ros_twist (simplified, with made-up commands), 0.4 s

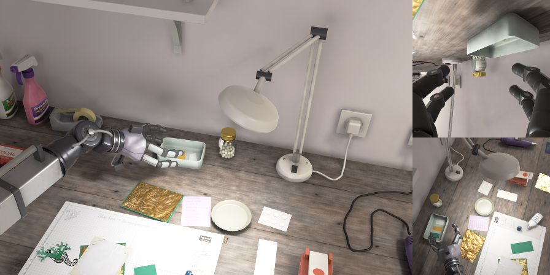R 411 794 95, 67 59 -45, -66 75 0, 88, tips 18 -52 147, 18 51 147, -18 51 147, -18 -51 147. Camera 718 -103 919, -17 75 -64, 97 24 3

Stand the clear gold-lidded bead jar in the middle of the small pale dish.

twist: {linear: {x: 0.123, y: 0.109, z: 0.002}, angular: {x: 0.00, y: 0.00, z: 0.00}}
gripper: {position: 0.088}
thumb: {thumb_x: 0.000, thumb_y: 0.000, thumb_z: 0.000}
index: {index_x: 0.000, index_y: 0.000, index_z: 0.000}
middle: {middle_x: 0.000, middle_y: 0.000, middle_z: 0.000}
ring: {ring_x: 0.000, ring_y: 0.000, ring_z: 0.000}
